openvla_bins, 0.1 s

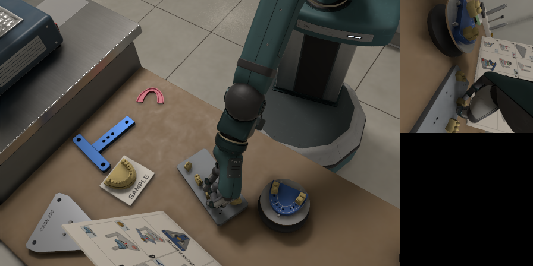R 19 136 816, -50 46 73, 22 89 -41, 7, tips 16 31 124, 15 63 125, 6 43 74. Camera 797, -9 -52 -85

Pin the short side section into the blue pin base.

128 128 128 128 128 128 7 127 129 128 128 127 128 128 128 128
